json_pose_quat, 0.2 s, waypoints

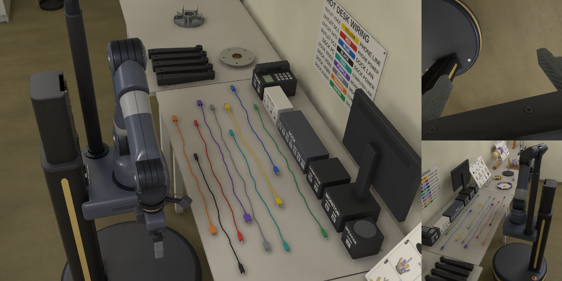R 60 -407 220, 0 0 -100, 0 -100 0, 110. Base. Camera -40 -1261 1280, 21 73 -65, 97 -26 2
{"arm": {"position": [0.060, -0.407, 0.220], "rotation": [0.000, -1.000, 0.000, 0.000], "gripper": 0.110}, "base": [0.000, 0.000, 0.000]}

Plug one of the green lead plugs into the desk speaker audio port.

{"arm": {"position": [0.060, -0.407, 0.199]}}
